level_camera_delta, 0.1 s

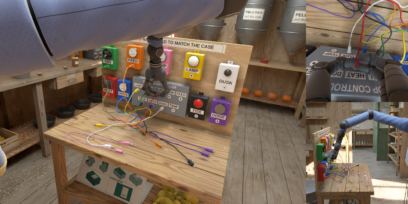R 45 373 1036, 10 95 31, -94 -1 33, 4, tips 0 -14 159, 15 11 160, -15 13 162. Base. Camera 542, 3 37 93, 100 -8 0

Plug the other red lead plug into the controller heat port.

R501500503500500500496t500514491i500490494m500484491 B500500500
